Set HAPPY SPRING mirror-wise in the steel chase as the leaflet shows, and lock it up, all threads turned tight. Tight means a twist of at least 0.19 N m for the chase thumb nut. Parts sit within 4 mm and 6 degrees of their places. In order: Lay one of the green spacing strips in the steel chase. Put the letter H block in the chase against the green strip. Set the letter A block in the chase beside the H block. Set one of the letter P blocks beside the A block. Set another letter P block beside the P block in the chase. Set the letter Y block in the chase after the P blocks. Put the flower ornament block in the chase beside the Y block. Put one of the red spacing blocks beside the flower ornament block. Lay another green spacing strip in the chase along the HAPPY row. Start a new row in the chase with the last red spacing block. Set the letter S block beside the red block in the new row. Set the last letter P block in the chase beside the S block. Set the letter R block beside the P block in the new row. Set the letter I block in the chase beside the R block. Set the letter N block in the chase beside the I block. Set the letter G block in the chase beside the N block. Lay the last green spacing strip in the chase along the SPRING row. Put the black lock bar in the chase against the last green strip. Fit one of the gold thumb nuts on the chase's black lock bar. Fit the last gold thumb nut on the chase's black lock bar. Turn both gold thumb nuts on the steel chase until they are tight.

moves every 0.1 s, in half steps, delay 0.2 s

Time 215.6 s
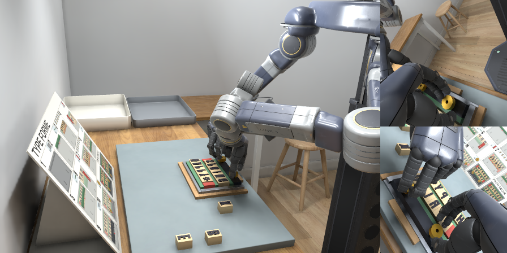C521 R528609495495600496433494426027t514525625i524567625m506568625r490540561l479539555e556585590 L535609468494600507472505404028t515475625i524432625m506432626r490460561l478460555e585554391

R499496501499426499500r500500502l500500502 L504500502500424500500r500500502e543496482
R497496500499428499500r500500502e464462492 L504500502500426500500r500500502e537520496
R499498499499430499500 L504498504501426499500r500500502
R501498499497430500500 L503498503501426499500r500500502e523564520
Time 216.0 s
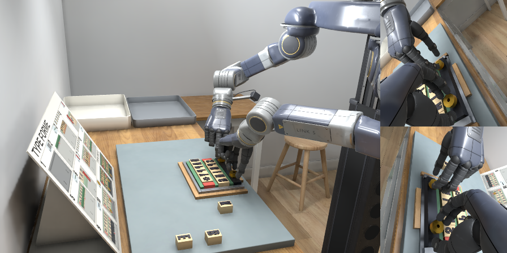C521 R528609496499600494488494401028t514525625i524568625m506568625r490540565l479539558e547567600 L535609468490599502535506407028t515475625i523431625m506432626r490460563l479461559e599554385

R500498500497424500500 L500498506501422499500
R500498500500414500500 L497498508501410499500
R500500497501404501500e436472417 L495500510504400499500
R503502492503398503500 L497502508506392500500
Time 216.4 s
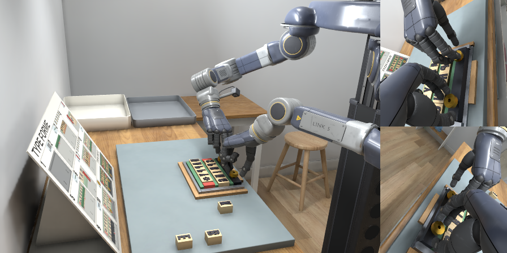C521 R527609496503600494541493409028t514525625i524568625m506568625r490540566l479539559e539564593 L535609469491600498580506440028t515475625i523431625m506432626r490460566l479461560e604567389

R505504488503394506500e441462386 L500504503506394500500
R505508490502392509500e453460386 L504510499504412499500
R503510494501396507500e469466394 L506514497501436499500
R503508497501416504500e483476418 L506514500500466500500
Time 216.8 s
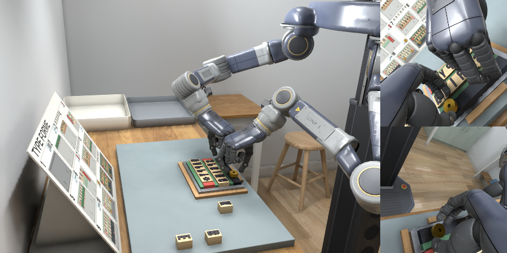C521 R527610495504600498593496463028t514525625i524568625m506568625r490540566l479539559e526558573 L534609470493600498599507513028t515475625i523431625m506432626r490460566l479461560e598588410

R504506499501440501500e492484443
R503502500501470501500 L503504500
hold
hold
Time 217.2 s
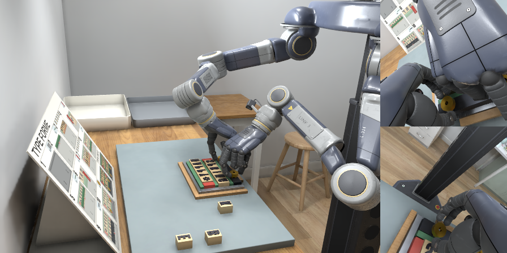C521 R528611494501600500597499526028t515525625i524568625m506568625r490540566l479539559e522552555 L534612470494600497590507542028t515475625i523431625m506432626r490460566l479461560e595593419

Rt500503500i500499500m500498500 L501500501499502499500t500497500i500501500m500502500
R501500501500504500500t501506500i500496500m500495500 L501500501500504500500t500494500i500504500m500506500
R501500501500514500500m500495500 L503500500500508500500t500494500
R501502501499528499500t501506500i500496500m500495500 L503498500500518500500t500497500i500504500m500506500
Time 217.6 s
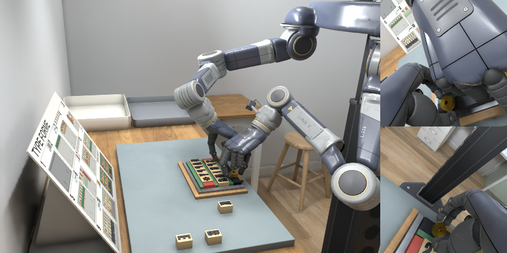C521 R528611494501600501596499529027t514526625i524568625m506568625r490540566l479539559e521552554 L535612470494600497591507541027t515474625i523432625m506433626r490460566l479461560e595593418

R501502501499560499500t500501499i500495500m500500499 L500498500500540500500t499500499i500504500m500501499e521478452
R501502501499592496500t502506499i499498500m500497499 L500500500500564500500t499500499i500505500
R501504504499608493500t503513496i498495498m500494497r500500497l500500498e533538602 L503500500500586500500i500505500e540438404
R501500504496612493500t503519494i498493497m500491497l501500497 L503500500501600499500t500490498i500502499m500505499
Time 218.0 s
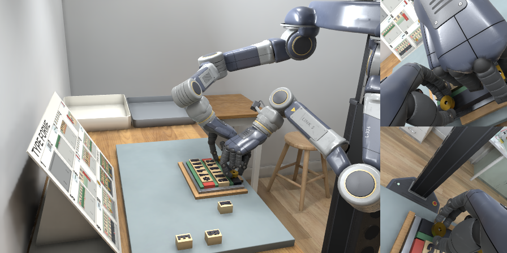C521 R528611494501600500599499513020t514529625i524564625m506564626r490540566l479539559e523554560 L535612470494600498595507531021t516471625i523435625m506436626r490460566l479461560e598590413

R503500503496606496500t504520493i498491497m500490496r500500497e554536602 L504498499501596499500t501483496i499505498m499509498r500500497l500500498
R503500503497596497500r500500497l501501498 L504498499503588500500t502478493i498508497m499512496l501500497
R504500502499588499500r500500497l501500498 L503498500503580500500i498509497r500500497
R504500502499582499500t503518494r500500497l500500498e548512559 L501498499503574500500t501481494m500513495r500500497l501499497
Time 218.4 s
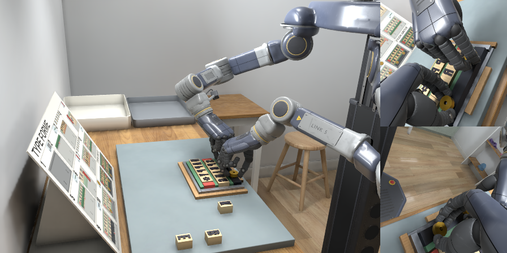C521 R528612494504600497578495438017t514531624i524564625m506564625r490540564l479539557e532562583 L534612470495600501594505467019t516471624i524437626m506437625r490460566l479461560e604574393

R504500502499576501500r500500497l500500498 L500498500503572500500t500482494
R504500502500576500500 L499498499501572499500r500500497l500500498
R504500502500578500500r500501497l500501498 L499498499500578500500r500499497l500500498e462516521
R504502499500580500500e542548502 L500498500503582500500
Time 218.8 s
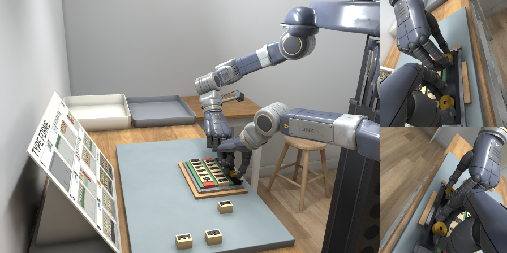C521 R528612495501600494518493402017t515532624i524564625m507563625r490540560l479540554e542565597 L535612470497600505554506416017t517469624i523437625m506437626r490460561l479460555e598554385

R504502499500584500500 L501498501501586499500t498482494m500512495r500499497l500499498
R504500499500588500500r499501499l500501499 L501498501500588500500
R501500499500590500500 L501498501499592501500t497487496i500507498m500509496r500499498l500499498e414490554
R501500499500594500500 L501498501496598501500i500506498
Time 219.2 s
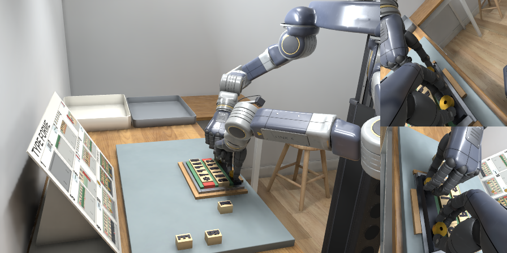C521 R528612494497600494458493409017t514532624i524564625m507563625r491541557l479541552e552575598 L534612470501600506497506400017t518469624i523437625m506437626r490459558l479460553e588556390

R501500499501588501500r500501499l500501499 L501498501494594503500t497487496r499499499l500499499e414472566
R501500499503570500500 L501498501497576503500t497485495r499499499l500499499
R503500500503546500500 L501498501497550503500t497486496m500508497
L501496501499522501500t497484495i499506498m500509496r500499500
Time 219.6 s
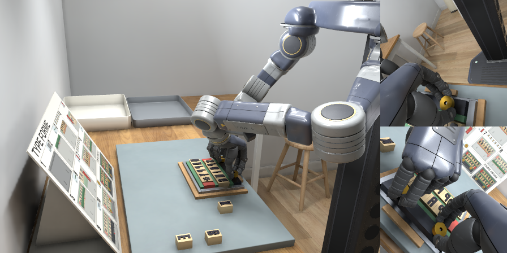C521 R528612494494600496411493455017t514531624i523563625m507563625r490542557l478542551e561593581 L534612470503600503433504426017t517470624i524438625m506438626r490458556l478459551e569553403

R501500501501506501500 Lt496482494i498507497
Lt496480493i498508497m500510495
hold
Lm500510496
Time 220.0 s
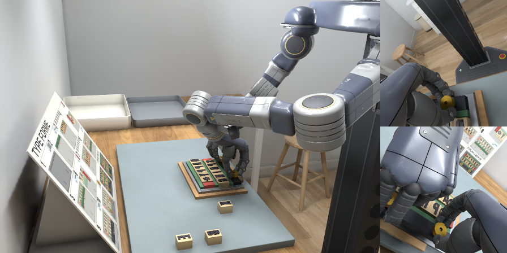C521 R528612494493600497404493474017t514531624i523563625m507563625r490542556l478542551e562596574 L534612470503600501418503443017t518470624i524438625m506438625r490457556l478458551e565551408

hold
hold
L503494500
Lt495481494
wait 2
R501498501t502511497i499495498m499495498 L501492501t497489497i500505499m500506498
R501494501501498499500t500501500i500499500m500499500 L501488501t500499500i500501500m500501500
R501490501501490499500t500499500i500501500m500501500 L501486501500492500500t500501500i500499500m500499500e502490493
R501490501503478500500t500498500i500503500m501503500 L501488501500478500500t500502500i499497500m500498500e512496484
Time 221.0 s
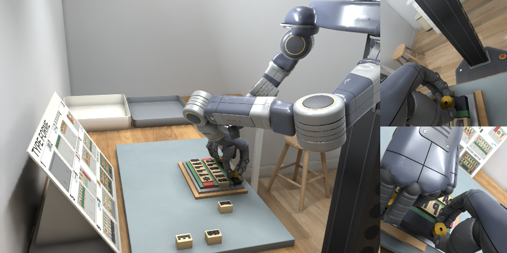C521 R528612494493600497404493475018t514530624i524563625m506563625r490542556l478542551e562596574 L534612470503600501418503443018t518470625i524438625m506437626r490457556l478458551e565551408

R501496501501452501500t500497500i500504500m500504500e486472556 L503494500501452499500t500503499i500496499m500496499e533508465
R501500501500426500500t500498500 L503500497503428497500i500497500
R501504504501416499500m500502500 L503504497504418496500t499503499m500496499r500501502l500501501e572526443
R503506503501418499500 L501504499506418497500t498501500i500499501m500498500r500501504l501502505
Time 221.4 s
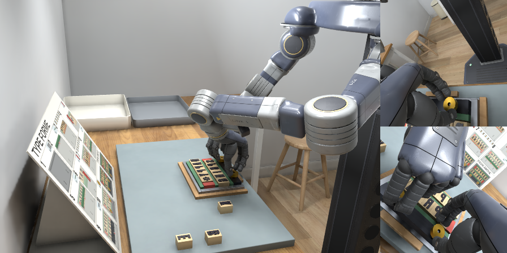C521 R528610494494600496414493450025t514527624i524567625m506566625r490542556l478542551e560593579 L534610470503600503436504423024t518473624i523434625m506434626r490457556l478458551e568551403

R501508504499434499500t500499500r500499502l500499502 L503506500503434500500r500503505l500501504
R500506503497454500500t501499500r500499504 L503506500501456501500t498500500i500499500r500501506l500500505e541506477
R500504503499476499500l501498505 L503504500501478501500t499500500l501501504
Rr500499506l501497504 Lr500499503l501501504
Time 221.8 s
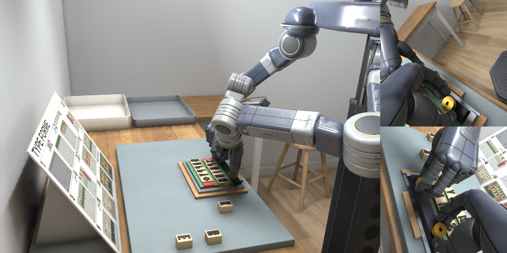C521 R528612494496600494452493413026t514526624i524568625m507568625r490542557l478542552e555580595 L534611470502600506485507401028t516475624i523433625m507432625r490459561l478460555e583556393

R500500500500500500500l501498505 Lr500500502
Rm500501500r500499505 L503500500500500500500r500500502
R503500500r500500502
Rt500504500i500496500m500496500r500500502l500500502 Lt500496500i500503500m500504500r500501501
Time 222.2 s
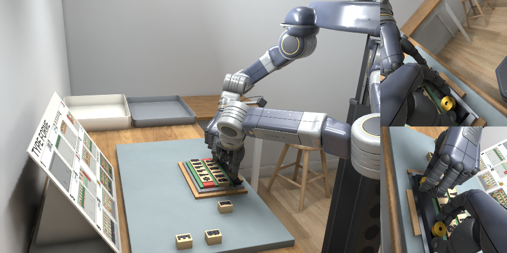C521 R528612494497600494458493410027t515526624i524568625m507567625r490540563l479539557e553577597 L534612470501600507491507401028t515475624i523432625m507432625r490459564l479461559e586556391

R503500500t500505500i500495500 L500500500i500504500m500505500
R504502499t500505500i500495500m500495500 Lt500496500m500505500
Rt500502500i500499500m500498500 L500500500t499501500i500504500m500505500
R503500500500502500500t501509497i499496498m500496498r500500499l500500499 L500500500500502500500i500504500m500501500
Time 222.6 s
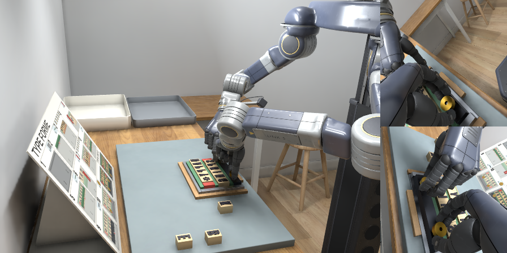C521 R528612494497600494458493410022t515528624i524565626m507565625r490540566l479539559e553577597 L534612470501600507491507401023t516472624i523435625m507435625r490460566l479461559e586556391

R503500500500510500500t502520493i499491497m499491496r500500497l501500497 L500500500500510500500t499499500i500499500m500501499
R503500500500522500500t503526490i498487496m499487495 L500500500500522500500t500489498i499503499m499505498r500500499l500500499
R503498497500538500500m499488495r500500497l501501497 L500500500499538501500t502479494i499509497m499510496r500500497l500500497
R503498497500552500500t504525491m500487495r500500497l501501497 L501500501496552501500t502473490i498513495m499513494l501500497
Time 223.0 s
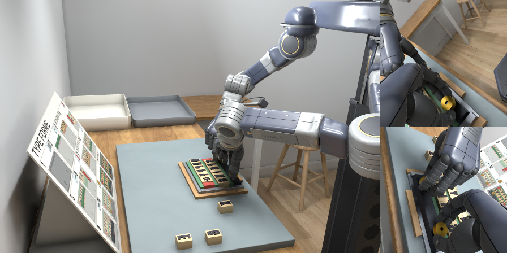C521 R528612494497600494455493411018t515531624i524563625m506564625r490540565l479539559e554579596 L534612470501600507488507401022t515473624i524437626m507436626r490460566l479461559e585557392

R503498497500558500500m500488495 L501500501496558501500t501478492i499512496m500511495r500500497e441480537
R501498499501558501500r500500497l500500498 L503498503496558501500t500483495i499511497m500508497r500500497l501499498
R503498497501558501500e513540437 L504498502497558503500t500482494l501499498
R503500497500558503500t506525490r500501497l500500498 L504500502497556503500t499479493i498513496m500508497r500500497l500500498
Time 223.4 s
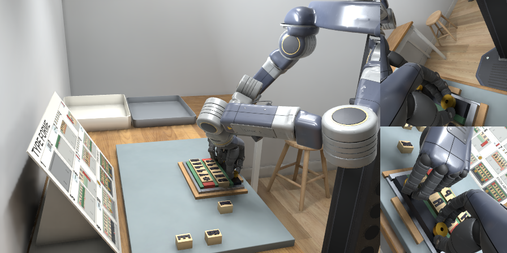C521 R528612494495600495423494436016t513531624i524562625m506563625r490540561l479540555e560588588 L533612470503600504449505414016t517469624i524436625m506440624r490460563l479461556e575555398

R503500497499548501500 L503500500499546501500t499476491i498515495m500508496r500500497l500500498
R501498499500534500500 L504498499499534501500t498475491l500500498
R501498499500518500500r499501498l500501499 L504498499499518501500r500499498l500499498
R501500499501506501500 Lt498475490m500507497r500499498
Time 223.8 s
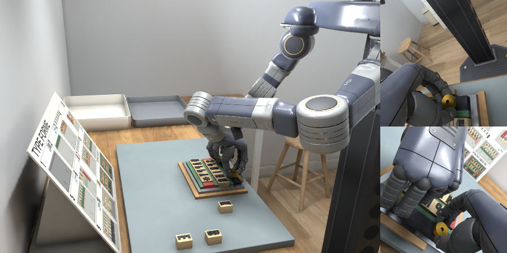C521 R528612494494600497405493469016t513531624i524562625m506563625r490541558l479540553e563596576 L534612471502600502421503439016t518469624i524436625m506442624r490460559l479460553e566552406

hold
R501498499t508525491r500501499l500501499
Lt497475490r500499499l500499499
Rt506519494i498491497m499490496 Lt497481493i498512496m500505498
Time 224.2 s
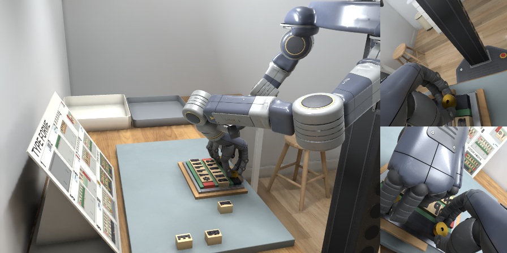C521 R528612494493600498404493474016t513531624i524562625m506563625r490542557l478541552e564597573 L534612471502600501418502443015t518469624i524436625m506441624r490459557l479459552e564551408

R501494501t502507498i499497499m500497499 L504496496t499494498i499504499m500502499
R501490501500498500500t499499500i500501500m500501500r500499500l500499501 L506492495t500501500i500499500m500499500r500501501l500501501e500488494
R500488503500492500500t500498500i500502500m501502500 L506488495500492500500t500502500i500498500m500498500
R500488503500480500500t500498500i500503500m500504500 L504488496500478500500t500502500i500497500m500497500
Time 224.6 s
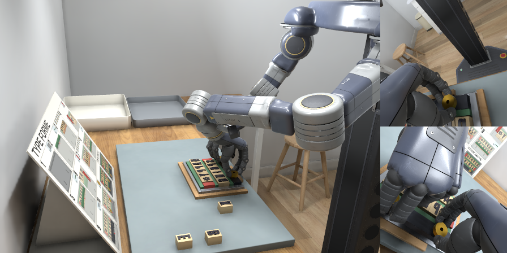C521 R528612494493600498404493474017t513531624i524562625m506563625r490542556l478542551e564597572 L534612471502600501418503443016t518470624i524436625m506441624r490459556l478458551e564551408

R501494501500452500500t500498499i500503500m500504500e489474556 L503494497501450499500t501503500i500496500m500497499
R501500501500428500500m500502500 L501500499503426497500i500498500
R501504501500418500500 L501502499504416496500t500502500m500496500e571524444
R503506503500418500500 L501504499506418497500t498501500r500500502l501501504
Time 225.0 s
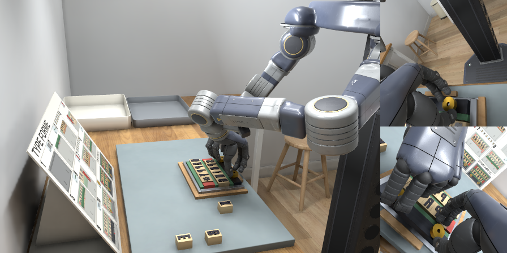C521 R528610494494600497414493449025t513527624i524566625m506567625r490541556l478541552e562594578 L534610470502600502436503423024t518473624i524432626m506437624r491460558l478459552e568551403

R503506503499434499500t501499501i500501500r500499502l501499502 L501506499504434499500m500497501r500499505l501501503
R501506501499454499500m500501500r500499506l501499505 L503506500501454501500t498500500m500498501r500500505e544510477
R500504500497476500500t502500501r500499505l501499505 L503504500501478501500l500500502
L501500501500494500500t499500500r499500502
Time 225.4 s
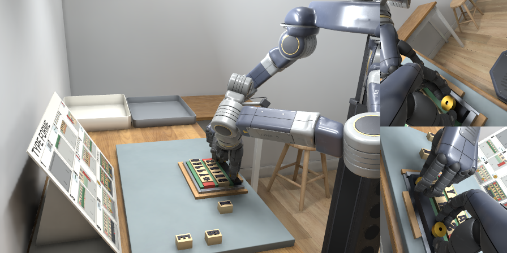C521 R528612494496600495448493415026t513526623i524567625m506567625r490541557l478540552e556582594 L534611470502600506481507402027t517474624i524432626m506434624r491460560l479460555e583556393

Rt501500500r500500502l500500502 Lr499500502
Rr500500502l500500502 Lr500500502l500500502
Rr500500502 Lr500500502
Rm500501501r500500502 Lr500500502l500500502
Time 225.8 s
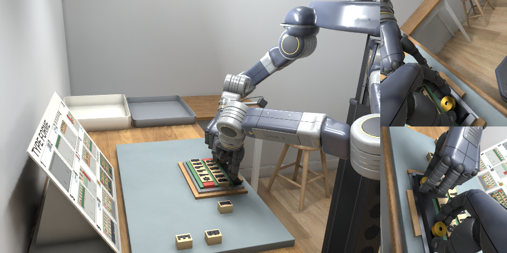C521 R528612494497600493458492410027t515526624i524567625m506568625r490540562l479539557e555579597 L534612470501600507491507401028t516475624i524432626m506432625r490460564l478460557e586557391

L503500497
L503502497
Ll501500501
hold
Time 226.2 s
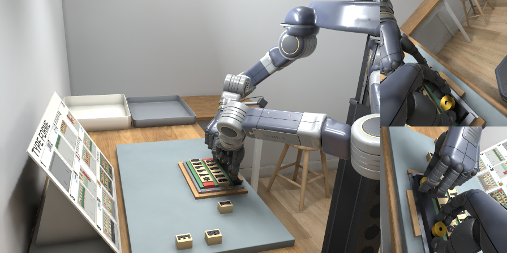C521 R528612494497600493458492410027t515526624i524567625m506568625r490540565l478539559e555579597 L534612470501600507491507401028t515475624i524432626m506432625r490460566l478461559e586557391

hold
Rt500505500i500495500m500496500r500500501l501500501 L501498501t500495500i500506500m500505500
R503502500501498499500m500495500 L500498500501500501500
R503502500501500499500i499495500l500500501 L500498500i500506500m500505500
Rt500499500i499499500m500498500 L500498500500502500500t499501500i499501500
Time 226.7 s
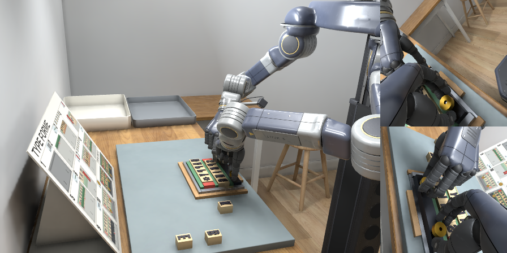C521 R528612494497600493458492410025t515526624i524566625m506567625r490540565l479539559e555579596 L534612470501600507491507401026t515474624i524433626m506433625r490460566l479461560e586557391

R503500500501510501500t501509497i499495498m500496498r500500499l500500499 L500498500500510500500t500491498i499506498m500504498r500500499l500500499
R503500500501522501500t502519494i499490497m500492497r500500497l501500497 L500498500499522501500t501481494i498511496m500508496r500500497l500500497
R503500500500538500500t503527490i498486495m499488494e518532475 L501500501499538501500t502474490i498515494m499512494e461490522
R501498499500552500500t504525491r500500497l501500497 L500498503499552501500r500500497
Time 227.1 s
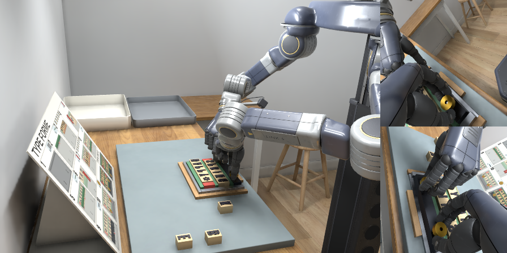C521 R528612494497600494455493411020t514529624i524564626m506564625r490540566l479539560e555580596 L534612470501600507488507401020t515471624i524435626m506437625r490460566l479461559e586557392

R501498499500558500500i497487496m499488495r500500497l500500498 L500498503497558500500i497515495m500512495r500500497l501499498
R501498499500560500500t507525491l500500498 L503498503496558501500m500510496l501499498e443482541
R501498499501560501500t509525491r500500497l500500498 L503498503497558503500t496477491i497516495r500500497l501499498
R501498499501558501500l501501498 L504498502497558503500t494477491r500500497l500500498
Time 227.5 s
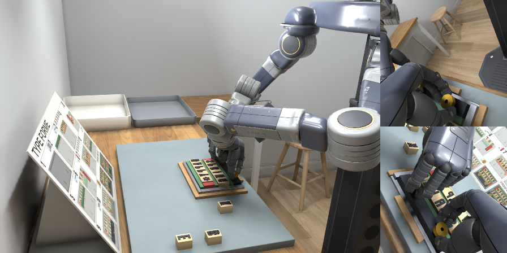C521 R528612494496600495427494432016t511531623i524562625m506562624r490540562l479539556e561589588 L534612470502600505454506411015t520468624i524436625m505440624r490460563l479460556e576555398

R501498499500546503500t511526491r500501497l500501498 L504498502497548503500e461482535
R501500499500534503500 L504498502497534503500t491476491m501506498r500499497l500500498
R501500499500518500500t513526490l500501498 L504498499499518501500
Lt488476490l500499498
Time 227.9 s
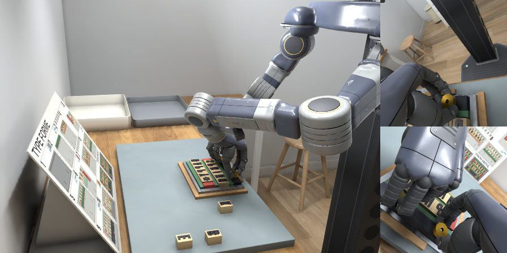C521 R528612494494600498406493466015t508531623i524560625m506562625r490540559l479540553e564597575 L533612470502600502423503436014t523468624i524436626m505442623r490460559l479460554e566551406

R503498500500502500500t515526490r499501499
Lt487476490m501507496r500499499
L501498501500502500500
Rt516526490i497488495r500502499l500501499 L501498501t487476490i498515495m500509496
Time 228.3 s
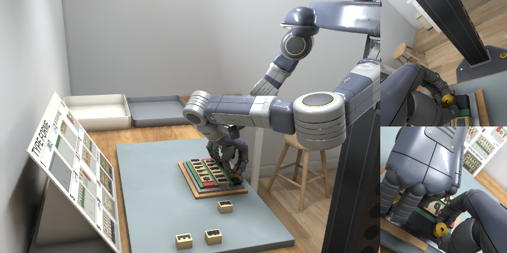C521 R528612494494600498404493474015t508532623i524561625m506563625r490541557l479541552e565598572 L534612470502600501418502442015t522468624i523437626m505440625r490459557l478459552e565551407

Rt513520494i498491497m500491497r500501499 Lt495483494i499511497m500507497
R500494500t504507499i499497499m500497499l500499500 L503494500t496494498i500504499m500503499
R501490501500498500500t499499500i500501500m500501500r500499501l500499501 L503490500t500501500i500499500m500499500
R501490501501492501500t500498500i500502500m500502500 L503488497500492500500t499502500i500498500m500498500
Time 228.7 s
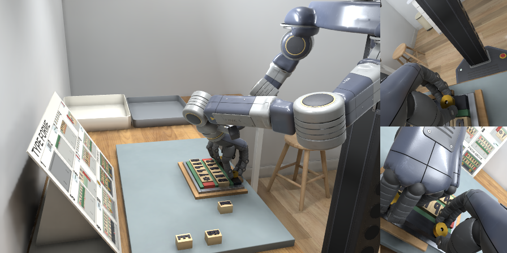C521 R528612494494600498404493474016t509531623i524561625m506563625r490543556l478542551e565598572 L534612470502600501418503442016t521468624i524437626m506439625r490458557l478459551e564551408

R501490501500480500500t500498499i500503500m500504500 L503488497500478500500t500503500i499497500m500497500
R501494501500452500500t500497499i500504500m500505500e490476555 L503494500501452499500t500503500i499496500m500497500e534510466
R501498501500428500500t503497500i500504500m500503500r500500503l500500502 L501500499503428497500t500503500i500497500m500497500
R501504504500416500500t505497501i500503500r500499504l500500503 L501504499506418497500t497502500m500497500r500500503l500500503e569522446
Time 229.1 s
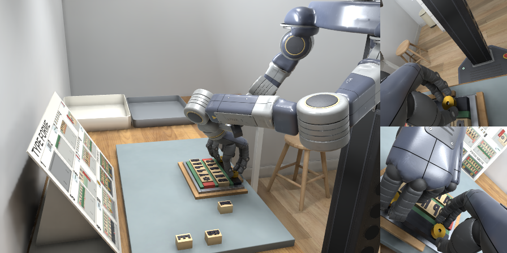C521 R528611494493600498405493469020t508529624i524563625m506564625r490541557l478541552e564597574 L534611470502600502421503439020t522470624i524435626m506436625r490458557l478459551e566551405

R503506503500416500500t505499501l501499503 L501504499506420497500t495502500r500501504l500501503
R500506503499434499500r500498504l501497504 L504506499504436499500t495501500r500501507l501502506
R501506501499456499500t502500500l501498503 L503506500503454500500t496501500
R501504501499478499500t501500500r500499503l501499503 L503504500501476501500r500501504l500500503
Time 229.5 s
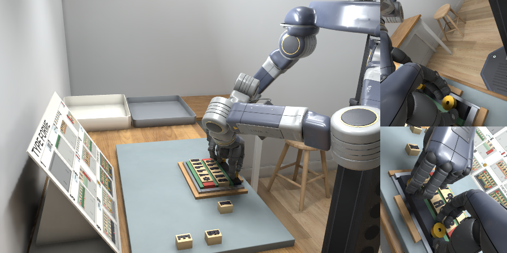C521 R528611494495600496440494420028t513525624i524567625m506568625r490541561l478541555e559586591 L534611469502600506470506405027t519474624i524431626m506433625r490459559l478459553e580555394

R500502500499492499500r500500502 Lr500500502l500500502
Lr500500502
R501500501m501501501r500501501l500500501
Rt501504500i500496500m501498501r500501501 Lt500497500i500506499m501504500l500500501
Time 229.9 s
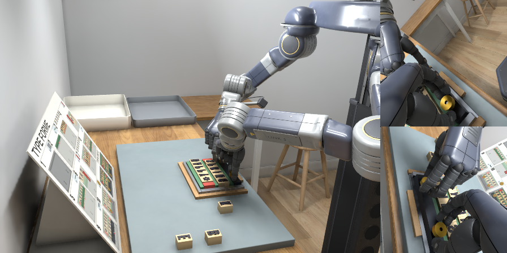C521 R528612494497600494458493410027t514525624i524568625m506567625r490539564l479538558e556581595 L534612469500600507491507401028t515475624i524431626m506433625r490460565l479460558e587557391

Ri500495500m500496501r500501501 L501500501499500499500t500496500
Rt500504500i500495500m500496500 Li500506500m500505500
R503502500t500499500i500495500m500495500 Lt500497500i500502500m500505500
R503500500500502503500i499500500m500497500 L500498500500502500500t500501500i500499500m500505500
